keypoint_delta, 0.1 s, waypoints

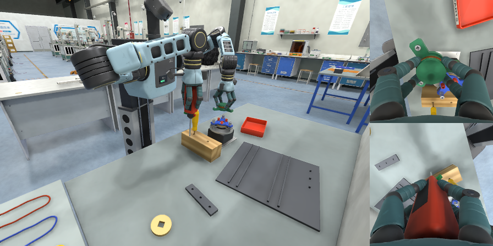R 29 220 606, 1 100 1, -24 -1 97, 16, tips 19 -15 129, 19 17 130, -19 19 131, -19 -17 130. L 220 315 867, 0 100 -1, 68 -1 -73, 33, tips 19 24 130, 19 -26 130, -19 -26 130, -19 26 131. Base. Camera 476, 1 44 90, 100 -2 0

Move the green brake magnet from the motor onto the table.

R501498500495501513502501486t499527484i500459471m501457470r501542470 L511580559488501513508499491t499476491i500536483m500537482r500464483 B500500500
